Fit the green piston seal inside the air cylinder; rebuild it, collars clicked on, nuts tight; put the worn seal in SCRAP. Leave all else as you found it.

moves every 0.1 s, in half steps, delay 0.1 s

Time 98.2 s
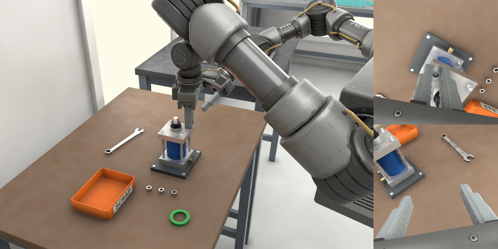C531 R504639510430550449441500581070e612579553 L499633468500600500494500400012e497535410

L502500499500378500500
L503500501500378500500
L503500501500378500500e487518498
L501500502500378500500
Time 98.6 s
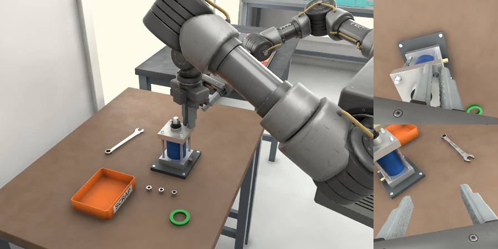C531 R504639510430550449441500581070e612579553 L499633468500600500572500430012e493540410

L501500502500378500500
L501500502500378500500
L501500502500378500500
L501500502500378500500e493510498
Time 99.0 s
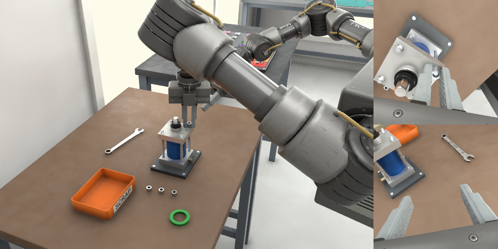C531 R504639510430550449441500581070e612579553 L499633468500600500600500509012e490544409

L501500502500378500500e499500498
L501500502501378502500e499500498
L501500502501378502500e499498498
L500500500500378500500e500498500
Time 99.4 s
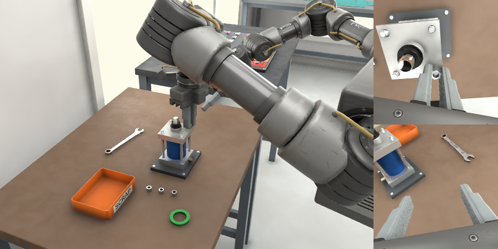C531 R504639510430550449441500581070e612579553 L499633468500600500566500575012e489546409

L500500500500376500500e502496499
L500500500500376500500
L500500500500378500500e502496499
L500500500500376500500
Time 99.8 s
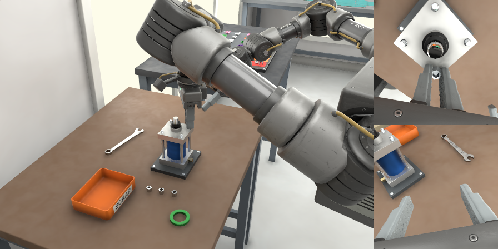C531 R504639510430550449441500581070e612579553 L499633468500600500475500597012e489546409

L500500500501378502500e502496499
L500500500500378500500e502498499
L500500500500378500500e503496501
L500500500500378500500e500500500
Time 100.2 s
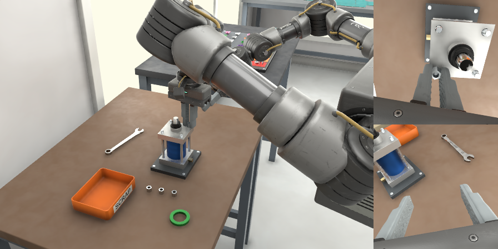C531 R504639510430550449441500581070e612579553 L499633468500600500410500544012e490545409

L500500500500384500500
L500500500500396500500e502498499
L500500500500434500500
hold
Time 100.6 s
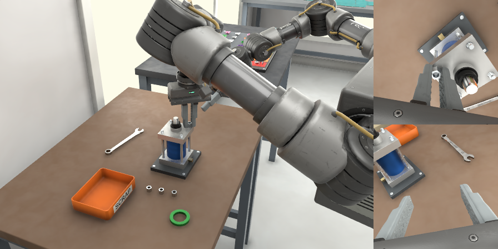C531 R504639510430550449441500581070e612579553 L499633468500600500403500476012e489546409

hold
L500500500500500500500
hold
L500500500500504500510
L502500499500510500509
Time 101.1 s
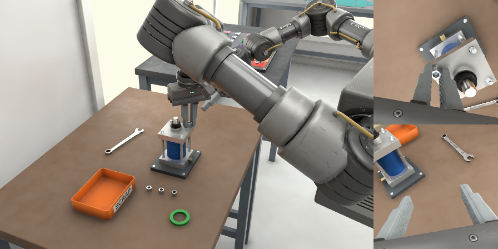C531 R504639510430550449441500581070e612579553 L499633468500600500406500465012e490545409

L502500499500532500500e506488500
L500500500500564500500
L500498500500594500500
L500500500500614500500e515478501
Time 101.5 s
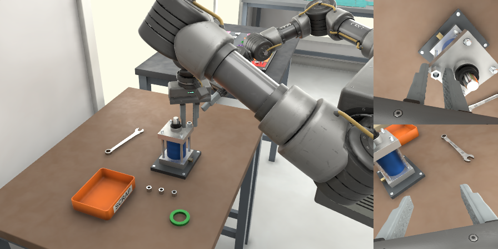C531 R504639510430550449441500581070e612579553 L499633468500600500400500496022e491543409

L500500500500622500500
L500498500500626500500
L501498497500626500500e518476502
L499498498500628500500
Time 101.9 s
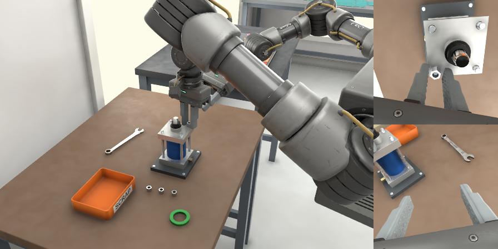C531 R504639510430550449441500581070e612579553 L499633468500600500432500573021e494539410

L500500500500626500500
L500500500500626500500e509492501
L500500500500626500500
L500500500500626500500e501498497
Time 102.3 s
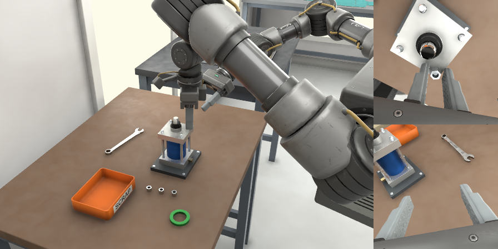C531 R504639510430550449441500581070e612579553 L499633468500600500514500599021e497535410

L500500500500626500500e497502499
L500500500500626500500e496502499
L500498500500626500500e499498498
L500500500500624500500
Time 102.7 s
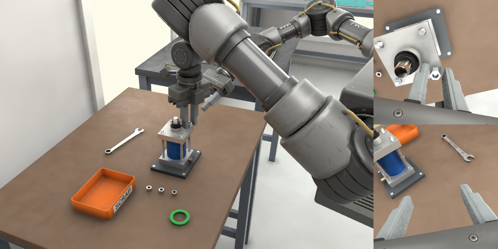C531 R504638510430550449441500581070e612579553 L499633468500600500586500552021e497535410

L500500500500626500500e499502498
L500498500500626500500
L502500499500626500500e496504499
L499500498500626500500
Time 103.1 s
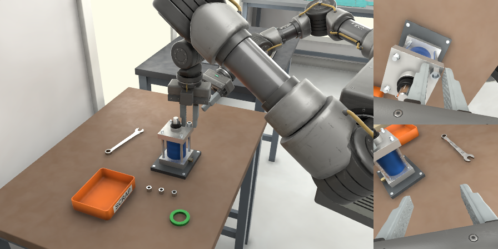C531 R504639510430550449441500581070e612579553 L499633468500600500594500467021e498535410

L499502498499626498500e496504499
L500500500500626500500e498502501
L502500499500622500500e497504499
L500498500500616500500
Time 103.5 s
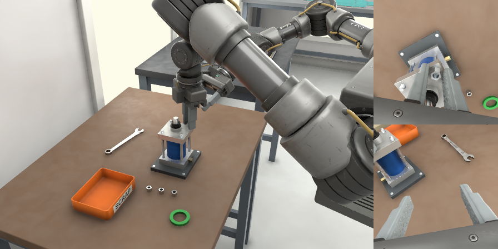C531 R504639510430550449441500581070e612579553 L499633468500600500534500406021e497535410

L500498500500588500500
L500498500500546500500
hold
hold
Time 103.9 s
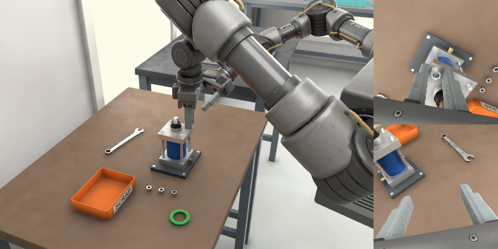C531 R504639510430550449441500581070e612579553 L499633468500600500483500401021e499534410

hold
L500500500500500500479
hold
hold
hold
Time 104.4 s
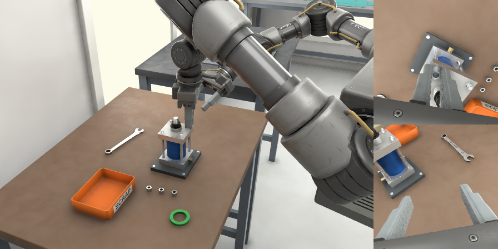C531 R504639510430550449441500581070e612579553 L499633468500600500483500401013e499534411

hold
hold
L500500500500464500500
L500500500500426500500
L500500500500400500500
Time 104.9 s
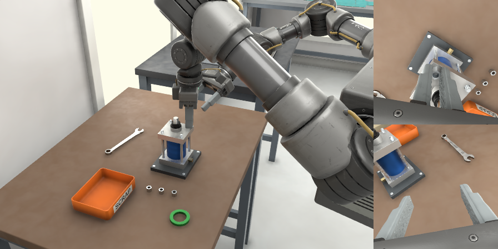C531 R504639510430550449441500581070e612579553 L499633468500600500499500400012e498534410

L500500500500390500500
L500500500500384500500
L500500500500382500500
L500500500500382500500
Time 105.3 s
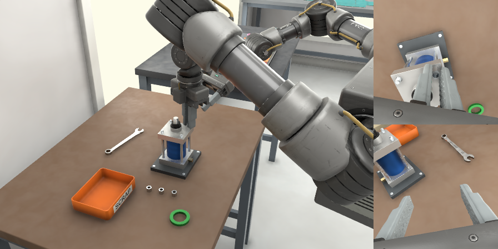C531 R504639510430550449441500581070e612579553 L499633468500600500570500428012e494539410

L500500500500384500500e486516496
L500500500500382500500
L500500500500382500500
L500500500500382500500
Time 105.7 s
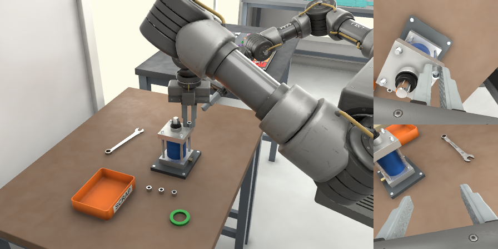C531 R504639510430550449441500581070e612579553 L499633468500600500600500503012e491543409

L500500500500384500500e493510498
L500500500501382502500e499500498
L500500500501382502500e500500500
L500500500500384500500e502496499
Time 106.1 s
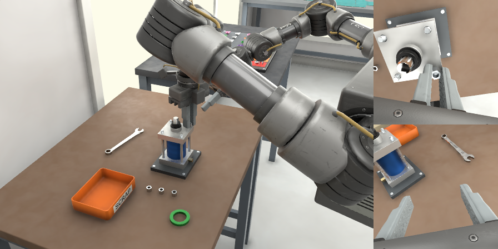C531 R504639510430550449441500581070e612579553 L499633468500600500566500575012e490545409

L500500500500382500500
L500500500500384500500e502498499
L500500500500382500500
L500500500500382500500e502496499
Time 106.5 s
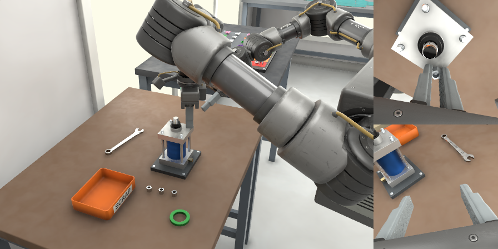C531 R504639510430550449441500581070e612579553 L499632468500600500489500599012e489545409

L500500500500382500500e502496499
L500500500500384500500e500498500
L500500500500382500500e500498500
L500500500500384500500
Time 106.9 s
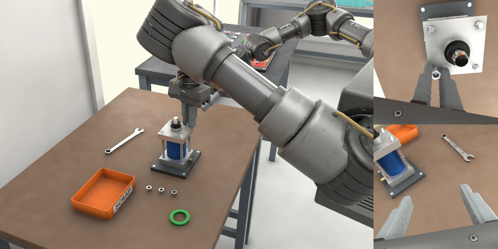C531 R504639510430550449441500581070e612579553 L499632468500600500419500559012e490545409

L500500500500384500500e503498501
L500500500500390500500
L500500500500400500500e498504501
L500500500500436500500
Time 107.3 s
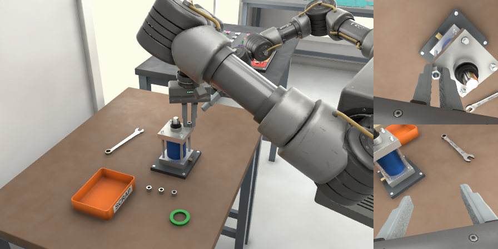C531 R504639510430550449441500581070e612579553 L499632468500600500400500492012e490545409

hold
hold
hold
L500500500500508500510
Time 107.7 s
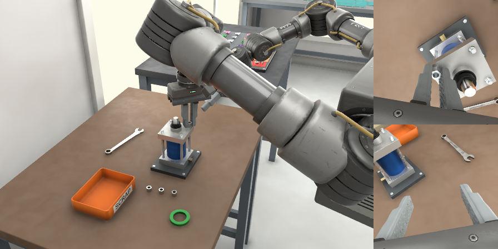C531 R504639510430550449441500581070e612579553 L499632468500600500406500465012e489546409

L500500500500520500509
L500500500500548500500
L500500500500578500500
L500500500500606500500e513478500
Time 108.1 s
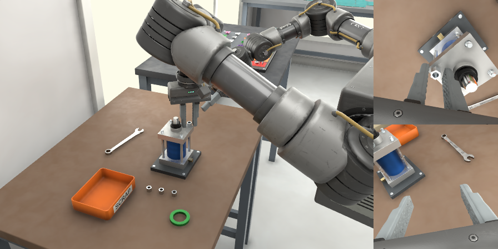C531 R504639510430550449441500581070e612579553 L499633468500600500401500488021e489546409

L500500500500618500500
L500498500500624500500
L502500499500626500500e517476500
L500500500500626500500
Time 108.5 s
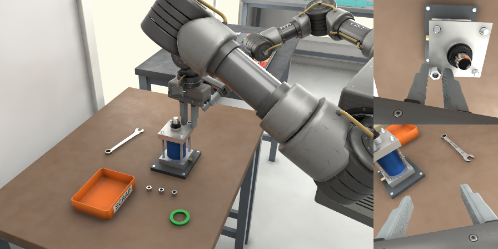C531 R504639510430550449441500581070e612579553 L499633468500600500417500556021e492542410

L500500500500628500500
L500498500500624500500e520476502
L500498500500626500500
L500498500500626500500e508488499
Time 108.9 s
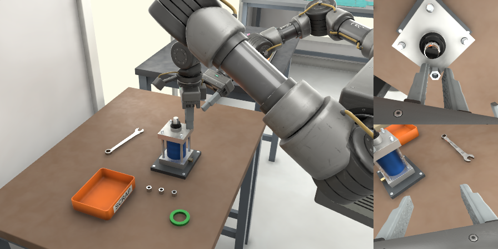C531 R504639510430550449441500581070e612579553 L499633468500600500503500600021e496537410

L500500500502626499500
L499502498500624500500e497500497
L499500498500626500500
L500500500500626500500e500502500
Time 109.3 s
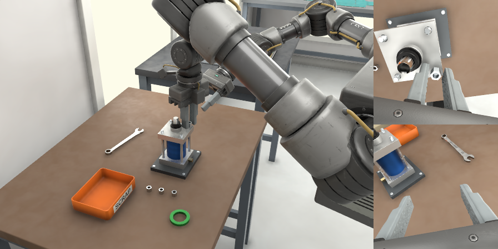C531 R504639510430550449441500581070e612579553 L499633468500600500579500561021e497535410

L500498500500628500500e497502499
L502500499500624500500
L500500500500624500500e500500500
L500500500500626500500
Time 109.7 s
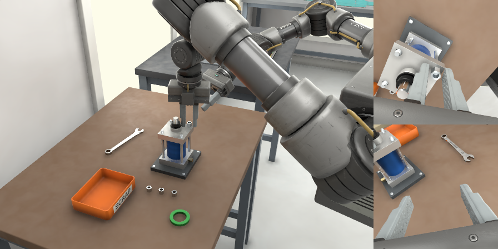C531 R504639510430550449441500581070e612579553 L499633468500600500597500477021e498535410

L500500500500626500500e496504499
L500498500500626500500
L502500499500626500500e496506499
L499500498500618500500
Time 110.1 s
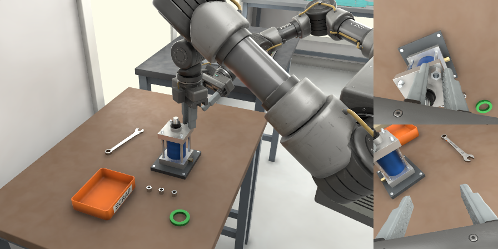C531 R504639510430550449441500581070e612579553 L499632468500600500543500410021e498534410

L500500500500604500500
L500498500500566500500
L502500499
hold
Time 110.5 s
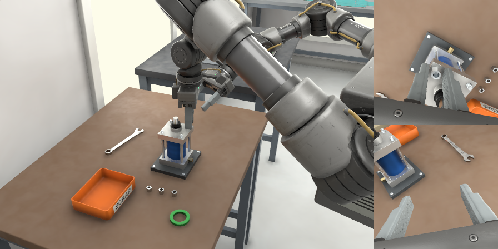C531 R504639510430550449441500581070e612579553 L499632468500600500484500401021e499533410

L500500500500500500500
hold
hold
L500498500500500500479
hold
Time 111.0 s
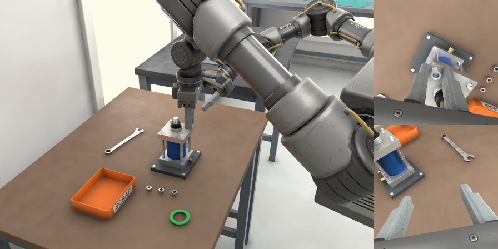C531 R504639510430550449441500581070e612579553 L499632468500600500483500401021e499533410

L499500498
hold
hold
hold
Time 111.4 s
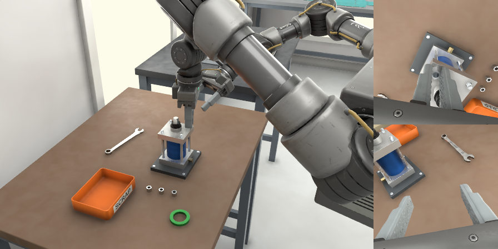C531 R504639510430550449441500581070e612579553 L499632468500600500483500401012e499533410

hold
hold
L500500500500464500500
L500500500500426500500
L500500500500400500500
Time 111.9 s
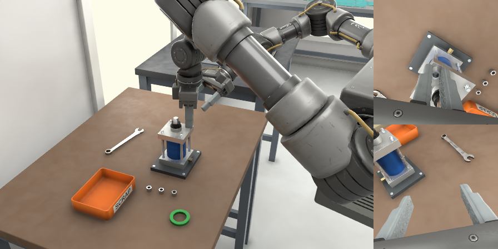C531 R504639510430550449441500581070e612579553 L499632468500600500499500400012e498534410

L500500500500390500500
L500500500500384500500
L500500500500382500500
L500500500500382500500
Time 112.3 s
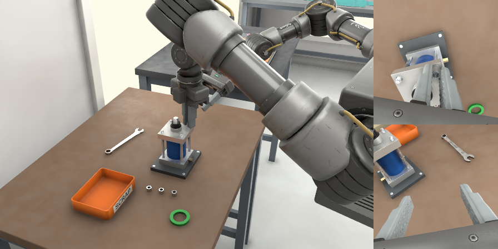C531 R504639510430550449441500581070e612579553 L499632468500600500562500421012e495538410

L500500500500382500500e487518498
L500500500500382500500
L500500500500382500500
L500500500500382500500
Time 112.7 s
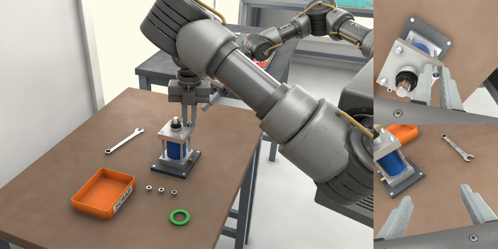C531 R504639510430550449441500581070e612579553 L499632468500600500600500503012e492542409

L500500500500382500500e489516499
L500500500500384500500e500500500
L500500500500382500500
L500500500500384500500e502496499
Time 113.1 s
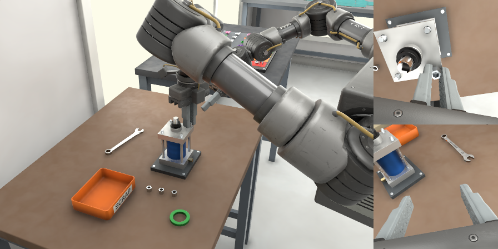C531 R504639510430550449441500581070e612579553 L499632468500600500566500575012e490545409

L500500500500382500500
L500500500501382502500e503496501
L500500500500382500500e502498499
L500500500500384500500e502498499
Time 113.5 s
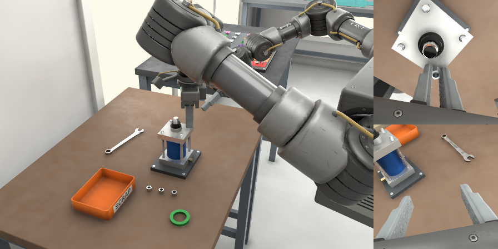C531 R504639510430550449441500581070e612579553 L499632468500600500489500599012e489545409

L500500500500382500500e503498501
L500500500500384500500
L500500500500384500500e503496501
L500500500500384500500
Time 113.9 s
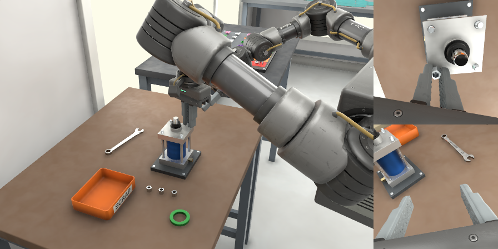C531 R504639510430550449441500581070e612579553 L499632468500600500419500559012e490545409

L500500500500384500500e503496501
L500500500500388500500e502496499
L500500500500402500500
L500500500500438500500
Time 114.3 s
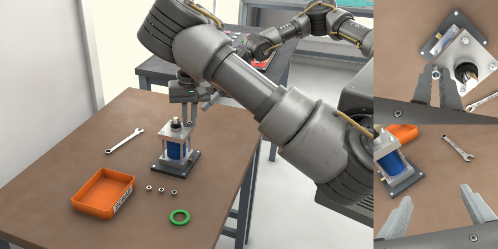C531 R504639510430550449441500581070e612579553 L499632468500600500401500483012e490545409

L500500500500476500500
hold
hold
L500500500500506500510
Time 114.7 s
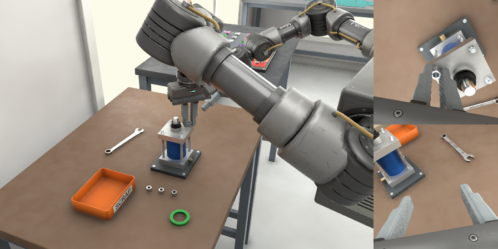C531 R504639510430550449441500581070e612579553 L499632468500600500406500465012e489546409

L500500500500518500509
L500500500500548500500
L500500500500578500500e511482501
L500500500500602500500
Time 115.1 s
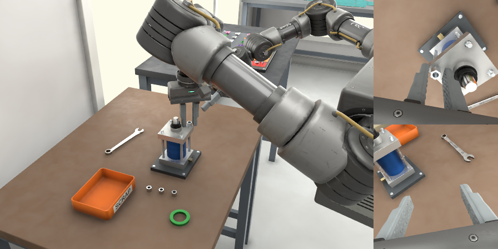C531 R504639510430550449441500581070e612579553 L499632468500600500401500487021e490545409

L500500500500614500500
L501500497500620500500e515478501
L500500500500620500500
L500498500500622500500
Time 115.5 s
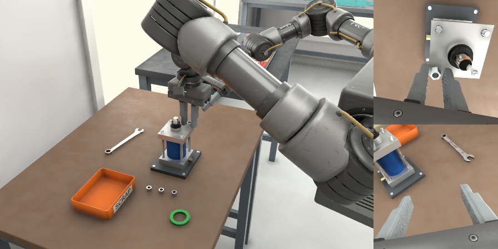C531 R504639510430550449441500581070e612579553 L499632468500600500421500562021e492541409

L502498499500622500500e518476502
L500498500500622500500
L500500500500622500500
L500500500500622500500e508490499
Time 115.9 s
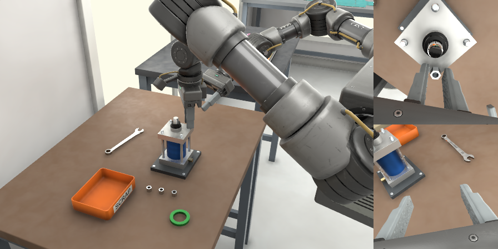C531 R504639510430550449441500581070e612579553 L499632468500600500496500600021e496536410

L499500498500620500500
L500500500502622499500e499498498
L500500500500620500500
L500500500500620500500e497502499
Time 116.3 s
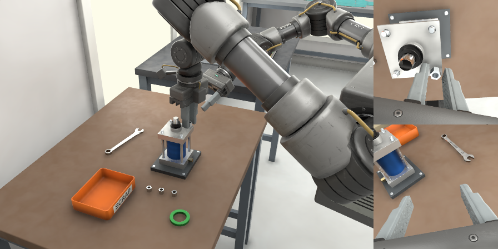C531 R504639510430550449441500581070e612579553 L499632468500600500573500568021e498534410

L500498500500620500500e497502499
L502500499500622500500e495504498
L499500498500622500500
L499500498500614500500e499502498
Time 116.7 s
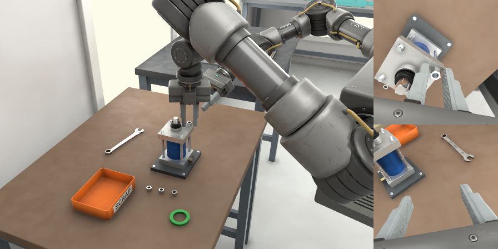C531 R504639510430550449441500581070e612579553 L499632468500600500600500500021e497535410

L500498500500602500500
L500500500500564500500
L500500500500524500500
hold
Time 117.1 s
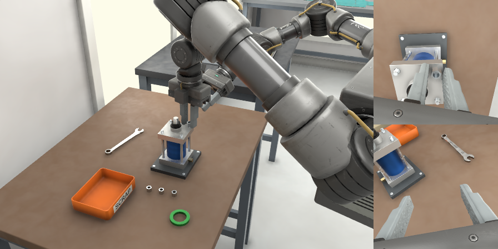C531 R504639510430550449441500581070e612579553 L499632468500600500577500437021e498534410

hold
hold
L500500500500500500479
hold
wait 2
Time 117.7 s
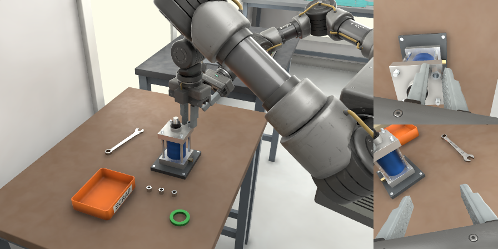C531 R504639510430550449441500581070e612579553 L499632468500600500577500436014e498534410

hold
hold
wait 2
L500500500500462500500
L500498500500422500500
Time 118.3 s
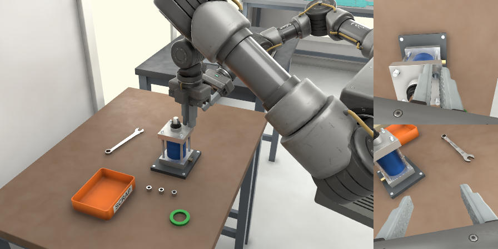C531 R504639510430550449441500581070e612579553 L499632468500600500578500438012e498534410

L500498500500394500500
L500498500500384500500
L500498500500376500500
L500498500500376500500e484518497
